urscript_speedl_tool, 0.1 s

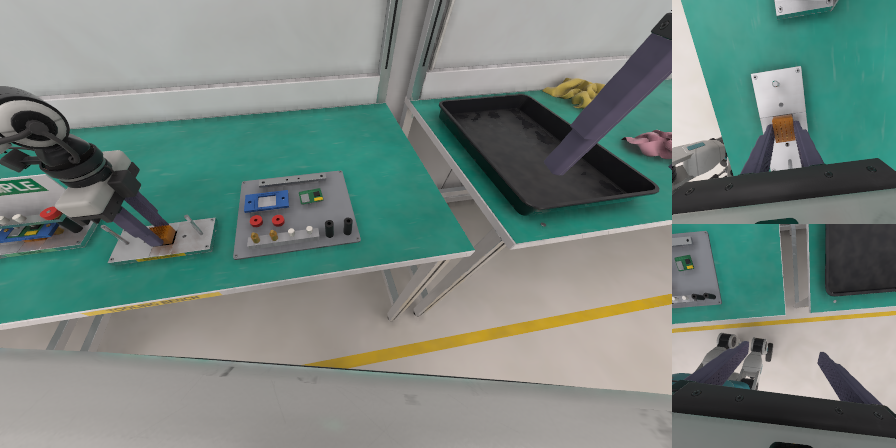R 317 158 198, 0 100 0, 100 0 -6, 128. L -392 408 275, 0 100 0, -16 0 99, 35. Base. Camera 443, 0 81 59, 100 0 0

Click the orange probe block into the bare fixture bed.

speedl(in_tool([0.000, 0.000, 0.000, 0.00, 0.00, 0.00]), a=5) # right
rq_move(0) # right
speedl(in_tool([0.000, 0.000, 0.000, 0.00, 0.00, 0.00]), a=5) # left
rq_move(205) # left
set_base([0.000, 0.000, 0.00])
